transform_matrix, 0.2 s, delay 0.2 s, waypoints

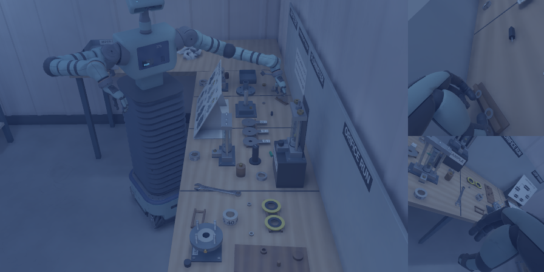R 470 -348 310, -1 0 -100, 94 34 0, 31, tips 13 18 104, 20 61 105, 5 61 106. L 408 646 33, 0 0 -100, -100 2 0, 15, tips 14 -20 90, 14 -59 91, 5 -37 62. Base. Camera 1922 -783 1148, -71 42 -56, 53 85 -4
right matrix: -0.341 0.940 -0.005 0.470 0.940 0.342 0.005 -0.348 0.006 -0.003 -1.000 0.310; gripper: 0.031; thumb: 0.013 0.018 0.104; index: 0.020 0.061 0.105; middle: 0.005 0.061 0.106
left matrix: -0.024 -1.000 -0.002 0.408 -1.000 0.024 0.002 0.646 -0.002 0.002 -1.000 0.033; gripper: 0.015; thumb: 0.014 -0.020 0.090; index: 0.014 -0.059 0.091; middle: 0.005 -0.037 0.062
base: 0.000 0.000 0.000

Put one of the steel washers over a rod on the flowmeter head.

right matrix: -0.341 0.940 -0.005 0.470 0.940 0.342 0.005 -0.349 0.007 -0.003 -1.000 0.310; gripper: 0.030; thumb: 0.012 0.018 0.105; index: 0.020 0.061 0.106
left matrix: -0.025 -1.000 -0.002 0.410 -1.000 0.025 0.000 0.647 0.000 0.002 -1.000 0.032; index: 0.014 -0.058 0.091; middle: 0.006 -0.037 0.062
